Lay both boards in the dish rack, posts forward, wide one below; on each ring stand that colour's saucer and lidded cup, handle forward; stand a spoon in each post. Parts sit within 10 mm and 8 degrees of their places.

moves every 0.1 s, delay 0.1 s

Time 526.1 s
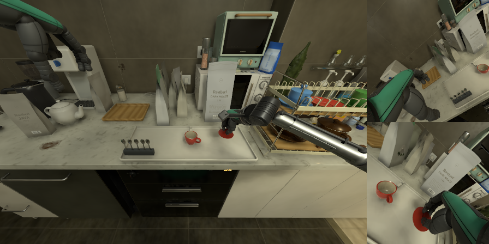C537 R545587354498599517492483598009t516534624i524557625m505558625r490543556l478542551e612559263 L437519320500598517499517402076t515499625i524408625m507408625r490460566l479461560e377527254 E500530

R452485522501492500500t500517494i498491497e467499535
R452485522501493500500
R453486522500493500500
R456486521500493500500
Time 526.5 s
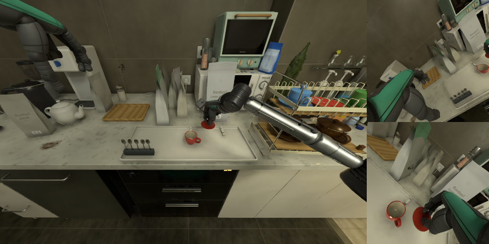C537 R525582363497599516482483597009t516534624i524557625m505558625r490543556l478542551e599560278 L437519320500598518499518402076t515499625i524408625m507408625r490460566l479461560e377527255 E500530

R464489517501494501500
R474492512501496501500
R487495506
Rt499512496i498494497m501493497
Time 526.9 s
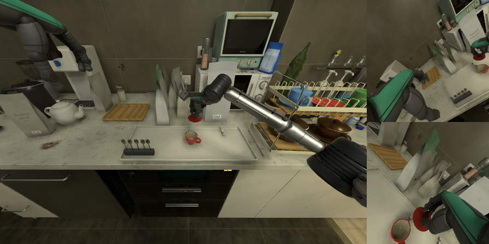C537 R512578370495599516475483595009t516534624i524557625m505558625r490543556l478542551e586558287 L437519320500598517499517402076t515499625i524408625m507408625r490460566l479461560e377527254 E500530

hold
hold
Ri499494498
hold
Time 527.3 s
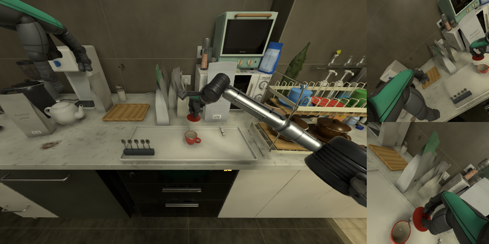C537 R512578370495599517475483595010t515532624i523557625m507558626r490543556l478542551e585558288 L437519320500598517499517402076t515499625i524408625m507408625r490460566l479461560e377527254 E500530

hold
R497514494499500499500
R494530487497500497500
R492541484496499496500e500512496
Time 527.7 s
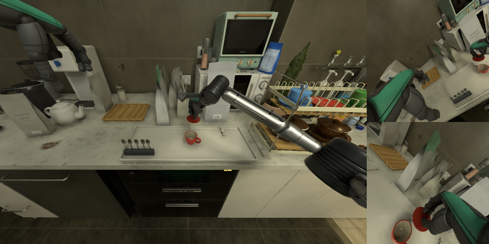C537 R511583367497599515474485595010t515533624i523557625m507558626r490543556l478542551e585560287 L437519320500598517499517402076t515499625i524408625m507408625r490460566l479461560e377527254 E500530

R493539486497499497500
R496533491498500498500
R498523496
R499512499
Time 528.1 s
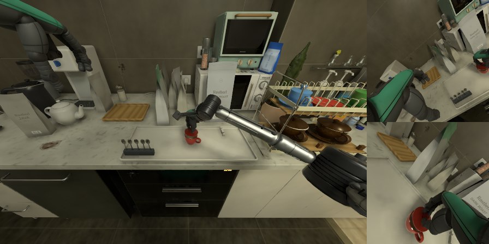C537 R509596363500599512473489596010t515533624i523557625m507558626r490543556l478542551e585564286 L437519320500598517499517402076t515499625i524408625m507408625r490460566l479461560e377527254 E500530

R500504500
hold
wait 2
R500501500
R500503500
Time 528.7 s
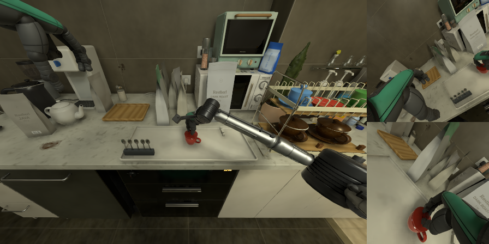C537 R509598363500599512473489596010t515533624i523557625m507558626r490543556l478542551e585565285 L437519320500598517499517402076t515499625i524408625m507408625r490460566l479461560e377527254 E500530

R500504500
R500503500
R500499500
Rt501515495
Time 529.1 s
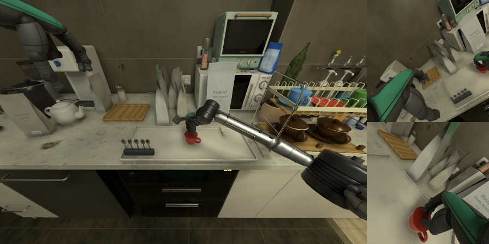C537 R509599363500599512473488596010t515532624i523557625m507558625r490543556l478542551e585566285 L437519320500598518499518402076t515499625i524408625m507408625r490460566l479461560e377527255 E500530

hold
R500500500
hold
hold
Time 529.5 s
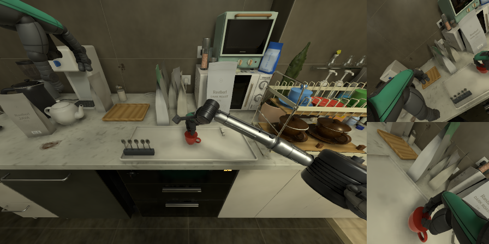C537 R509599363500599512474489596010t515533624i523557625m507558625r490543556l478542551e584566285 L437519320500598517499517402076t515499625i524408625m507408625r490460566l479461560e377527254 E500530

Rt501512497i499496499m499494498
Rt500504499i500498499m500498499
Rt500499500i500501500m500501500
Rt500499500
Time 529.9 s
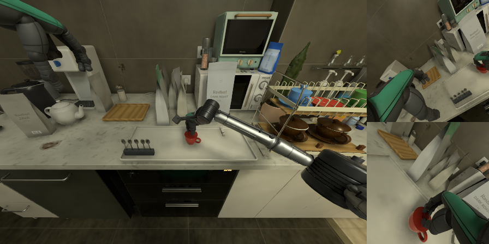C537 R509599363500599512473489596011t515532624i524557625m507558626r490543556l478542551e584566285 L437519320500598517499517402076t515499625i524408625m507408625r490460566l479461560e377527255 E500530

Rt500499500i500502500m500502500
Rt500498500i500502500m500502500
Rt500495500i500506500m500506500r500500501l500500501
Rt500490500i500511501m500512500r500500503l500499504
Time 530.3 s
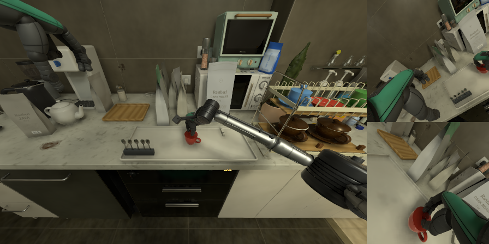C537 R509599363500599512474489596016t515529625i524560625m507561626r490543556l478542551e584566285 L437519320500598517499517402076t515499625i524408625m507408625r490460566l479461560e377527254 E500530

Rt500486500i500516501m500515500r500499503l500499503
Rt500484500i500518500m500517500r500498506l501498505
Rt500483500i500518500m500517500r500499504l501500503
Rt500483500i500517500m500517500r500500504l500500503
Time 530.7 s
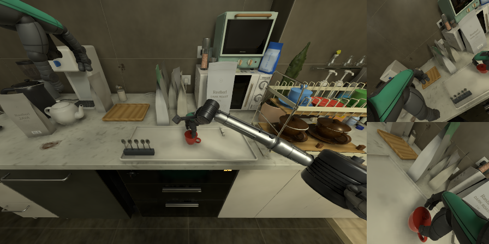C537 R509599363500599512474489596052t515513625i524579626m507580626r490541561l478540556e584566285 L437519320500598517499517402076t515499625i524408625m507408625r490460566l479461560e377527254 E500530

Rt500489500i500512500r500500502l500500502
Rm500506499r500500502
Rr500500502
Rl501500501
Rr500499501
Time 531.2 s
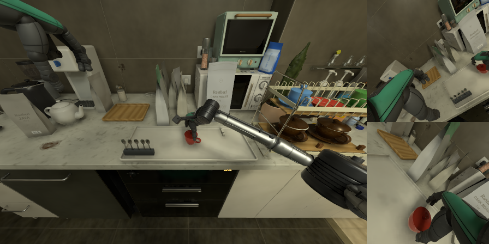C537 R509599363500599512474489596080t515499625i524594626m507594625r490541565l478540559e584566285 L437519320500598517499517402076t515499625i524408625m507408625r490460566l479461560e377527254 E500530

R500497500l501499501
R500493499
R500491499498500500500
R500492500496500500500
R500493501495500500500
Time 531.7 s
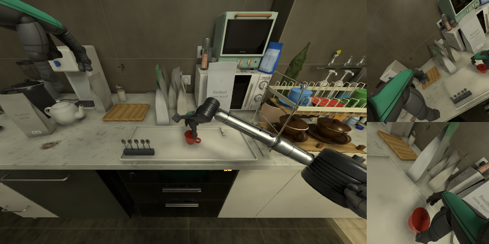C537 R509596363500600510474490596081t515499625i524594626m507594625r490540566l479539559e584564286 L437519320500598517499517402076t515499625i524408625m507408625r490460566l479461560e377527255 E500530

R499494501494500500500
R499495500495500500500
R500497499496500500500
R500497499497500500500
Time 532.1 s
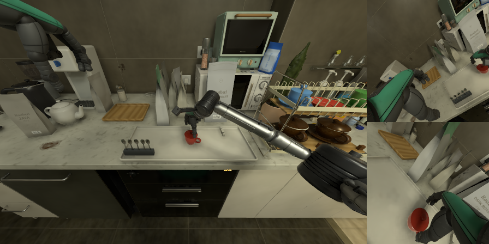C537 R508594363500600503474497596081t515499625i524594626m507594625r490540566l479539559e582563287 L437519320500598517499517402076t515499625i524408625m507408625r490460566l479461560e377527254 E500530

R500497500497500500500
hold
hold
hold
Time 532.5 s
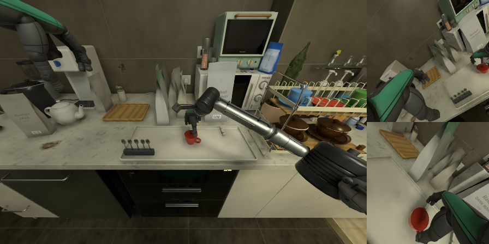C537 R508594363500600500474500596081t515499625i524594626m507594625r490540566l479539559e581562288 L437519320500598517499517402076t515499625i524408625m507408625r490460566l479461560e377527255 E500530

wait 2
R501510501
R501520502500500499500
R501526501
R500524501
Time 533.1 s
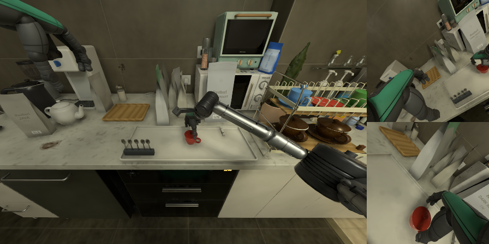C537 R509598364500600500474501596081t515499625i524594626m507594625r490540566l479539559e581564288 L437519320500598518499518402076t515499625i524408625m507408625r490460566l479461560e377527255 E500530

R501522500
R500518500
R500511500
R500504500501500500500
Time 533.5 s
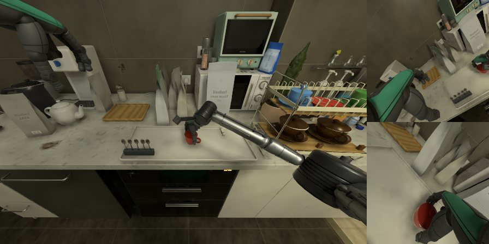C537 R509607364501600499473501596081t515499625i524594626m507594625r490540566l479539559e581567286 L437519320500598517499517402076t515499625i524408625m507408625r490460566l479461560e377527254 E500530

hold
hold
hold
Rt500504500i500496500m500494501
Rt500509500i500491500m500488501
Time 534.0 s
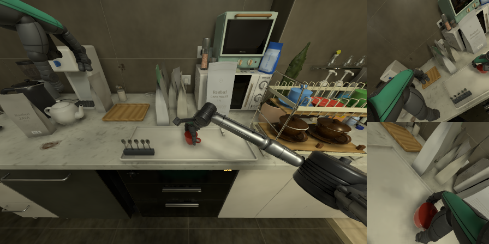C537 R509607364501600500473500596080t515499625i524594626m507594625r490540566l479539559e581568286 L437519320500598517499517402076t515499625i524408625m507408625r490460566l479461560e377527255 E500530

Rt500510500i500490500m500488500
Rt500510500i500490500m500489500
Rt500509500i500491500m500494500
Rt500497500i500496500m500499500
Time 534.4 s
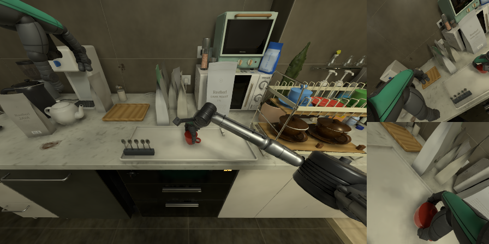C537 R509607364501600500473500596056t515509625i524581626m507581626r490540566l479539559e581568286 L437519320500598517499517402076t515499625i524408625m507408625r490460566l479461560e377527255 E500530

Rt500501500m500497499
Rt501510499i499496499m499493498r500500498l500500498
Rt501521498i499492499m499490498r500500497
Rt501522497i499491498m500490497l501500497
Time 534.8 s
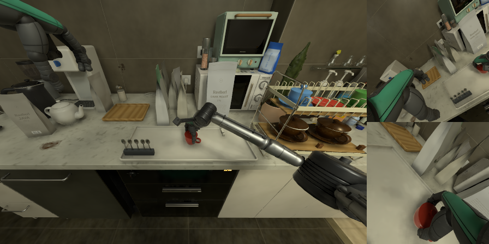C537 R509607364501600500473500596055t515509625i523580626m506579625r490540565l479539558e581568286 L437519320500598517499517402076t515499625i524408625m507408625r490460566l479461560e377527254 E500530

Rt501523496i499489498m500487497r500500497l501501497
Rt501523497r500500497
Rr500500497l500501498
Rr500501497l500500498
